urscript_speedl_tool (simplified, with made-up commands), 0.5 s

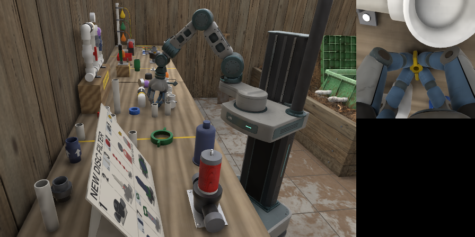R -112 536 1326, -16 99 2, -48 -6 -88, 15, tips 0 -15 157, 17 0 157, 0 18 158, -17 0 157. Base. Camera 558, 2 43 90, 100 -4 0

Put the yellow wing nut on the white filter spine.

speedl(in_tool([-0.001, 0.001, 0.000, 0.05, -0.02, 0.32]), a=5)
rq_move(255)
set_thumb([0.000, 0.000, 0.000])
set_index([0.000, 0.000, 0.000])
set_middle([0.000, 0.000, 0.000])
set_ring([0.000, 0.000, 0.000])
set_base([0.000, 0.000, 0.000])
